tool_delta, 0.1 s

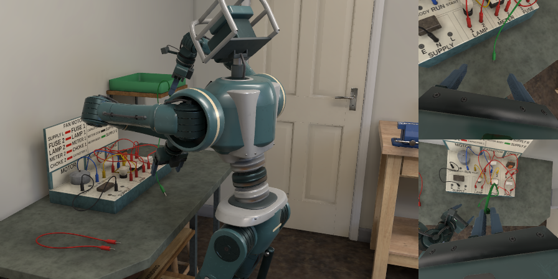R -139 278 1673, -39 89 23, 7 -22 97, 11. L -158 565 1579, -27 82 50, 88 0 48, 90. Base. Camera 701, 0 27 96, 100 -1 0

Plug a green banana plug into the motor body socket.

R511505477500501500489 L496513504499501502500 B500500500
